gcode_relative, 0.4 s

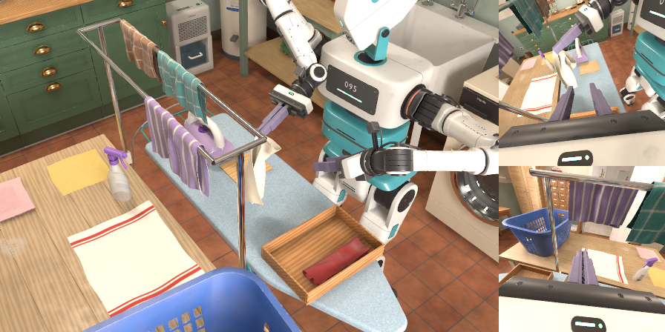R 487 -42 1196, 93 8 -35, 8 -100 -3, 2. L 428 158 1178, 2 -82 -57, -99 8 -14, 40. Base. Camera 1276 843 2102, -49 -58 -66, -76 65 -1

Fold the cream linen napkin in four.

T1 G91 G1 X0.2 Y0.7 Z-1.1 A-1.2 B-0.9 C0.8 S3.1
T2 G91 G1 X-0.1 Y-0.4 Z-2.1
